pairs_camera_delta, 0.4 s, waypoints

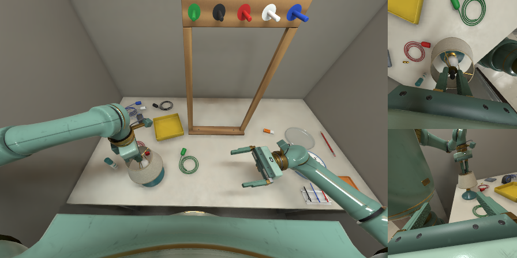R 163 137 462, -99 16 -2, -14 -77 62, 110. L -215 104 498, 0 61 79, 48 69 -54, 20. Base. Camera 671, 0 -61 -80

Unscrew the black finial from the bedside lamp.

R: position x=+0 y=+0 z=+0 rotation rx=+0.0 ry=-0.5 rz=+0.0 | L: position x=+0 y=+0 z=+0 rotation rx=+0.0 ry=-0.1 rz=-0.1 grip=-11 | base forward=+0 left=+0 turn_left=+0.0
